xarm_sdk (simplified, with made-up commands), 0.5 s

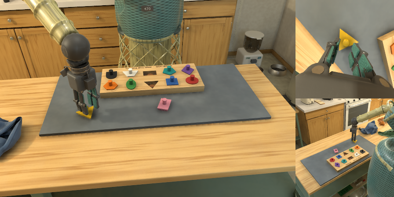R 784 -204 64, 0 0 -100, -77 64 0, 37. Base. Camera 1520 51 645, -80 -4 -60, -3 100 -2
arm.set_servo_cartesian([784.3, -203.9, 64.2, 180.0, -0.2, -129.8])
arm.set_gripper_position(277)
base.move(0.0, 0.0, 0.0)

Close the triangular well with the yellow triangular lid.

arm.set_servo_cartesian([775.5, -216.3, 46.7, 180.0, -0.1, -129.8])
arm.set_gripper_position(274)
base.move(0.1, 0.0, 0.0)
